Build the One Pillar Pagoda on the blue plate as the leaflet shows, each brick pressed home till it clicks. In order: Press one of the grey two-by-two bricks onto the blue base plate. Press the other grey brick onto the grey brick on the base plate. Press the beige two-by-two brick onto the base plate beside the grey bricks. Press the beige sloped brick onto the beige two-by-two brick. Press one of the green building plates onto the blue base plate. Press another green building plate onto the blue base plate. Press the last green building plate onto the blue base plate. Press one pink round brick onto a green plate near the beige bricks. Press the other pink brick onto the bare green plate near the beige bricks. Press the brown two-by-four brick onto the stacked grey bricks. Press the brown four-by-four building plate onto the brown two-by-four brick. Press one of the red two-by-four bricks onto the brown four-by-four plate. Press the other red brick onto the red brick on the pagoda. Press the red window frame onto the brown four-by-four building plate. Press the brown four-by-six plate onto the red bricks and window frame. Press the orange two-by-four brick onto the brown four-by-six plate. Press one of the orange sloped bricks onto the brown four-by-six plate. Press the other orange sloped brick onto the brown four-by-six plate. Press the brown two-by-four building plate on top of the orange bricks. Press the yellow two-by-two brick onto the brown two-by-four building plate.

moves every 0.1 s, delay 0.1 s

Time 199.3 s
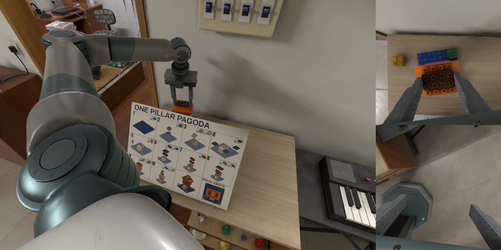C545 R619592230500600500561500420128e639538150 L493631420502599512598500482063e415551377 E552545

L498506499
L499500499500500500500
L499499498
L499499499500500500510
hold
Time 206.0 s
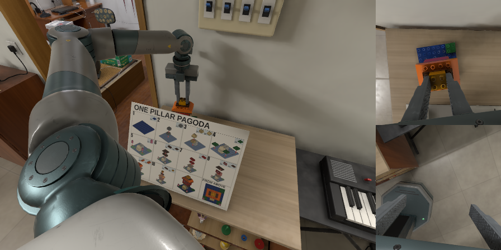C545 R619592230500600500561500420128e639538149 L493627419500600500598500481030e419548377 E552545

L497509499500500500500
L496514499
L495516499499500501500
L495516500
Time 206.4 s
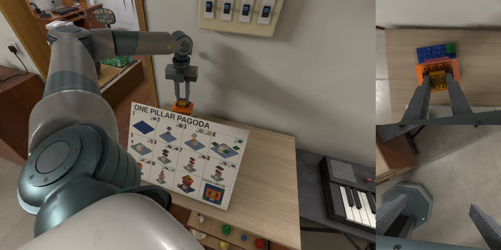C545 R619592230500600500561500420128e639538149 L493628419500600500598500481031e419548378 E552545

hold
hold
hold
L498507499499500500500
L499501499500500500500
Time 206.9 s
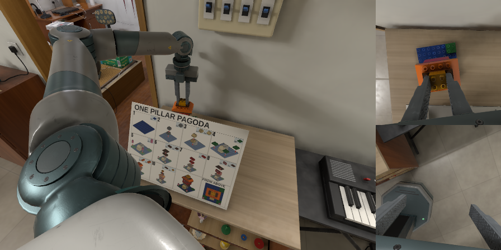C545 R619592231500600500561500420128e639538150 L493628420500600500598500481030e420548379 E552545

L500499499
L499499498500500500510
L499499498
hold
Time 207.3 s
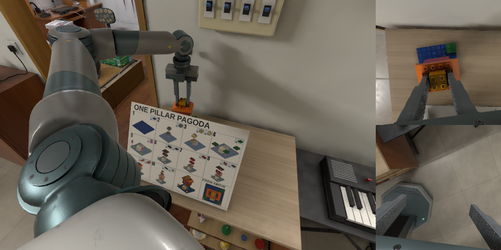C545 R619592230500600500561500420128e639538148 L493628418500600500598500481040e419548377 E552545

hold
L500496499
L497487497
L493477493
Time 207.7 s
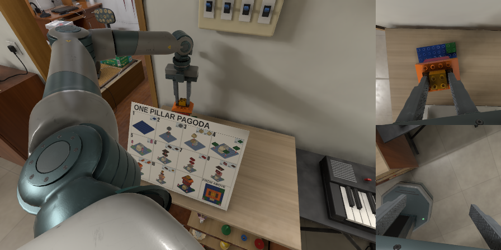C545 R619592230500600500561500420128e639538148 L493628418500600500598500481040e419548377 E552545

L482467482500501500503
L472462471500502500513
L467457467500503500500
L469452467500502500507
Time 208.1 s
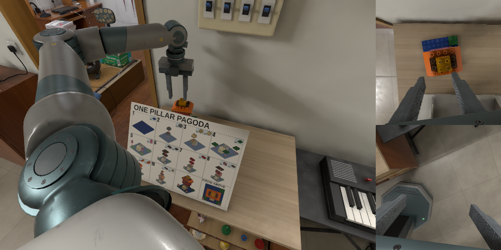C545 R619592230500600500561500420128e638538148 L486617412500600501598500480053e412549374 E552545

L475448469500500500500
L479448469499498500500
L481456471
L483467475499498501500
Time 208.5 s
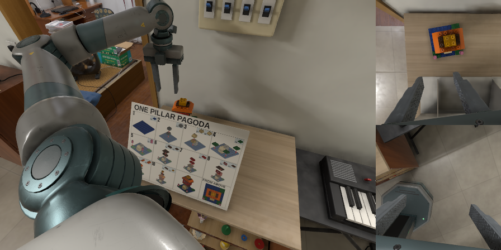C545 R619592230500600500561500420128e639538149 L478600402501600501598499480060e403552367 E552545

L488481483
hold
hold
hold
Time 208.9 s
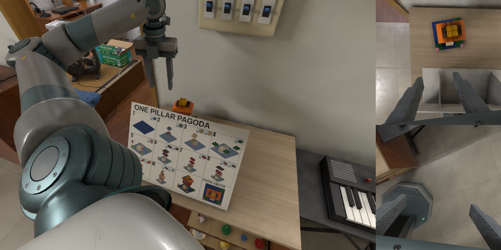C545 R619592230500600500561500420128e639538149 L474593397500600501598500481060e400553365 E552545

hold
hold
hold
hold
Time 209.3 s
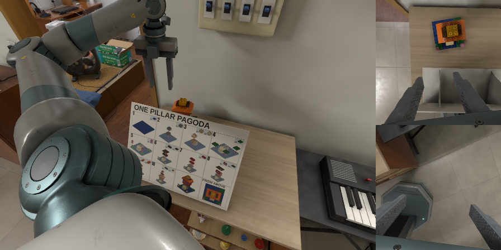C545 R619592230500600500561500420128e639538149 L474593397500600500598500481060e400553365 E552545

hold
hold
hold
hold
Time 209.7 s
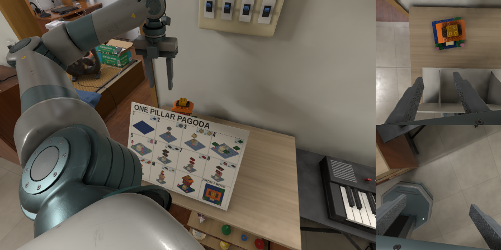C545 R619592230500600500561500420128e639538149 L474593397500600500598500481060e400553365 E552545

hold
hold
hold
hold
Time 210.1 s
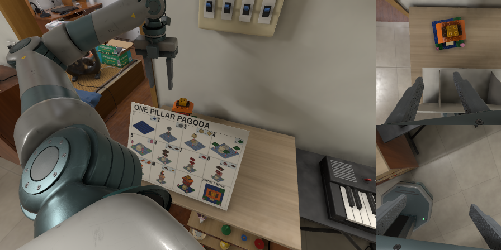C545 R619592230500600500561500420128e639538149 L474593397500600500598500481060e400553365 E552545

done
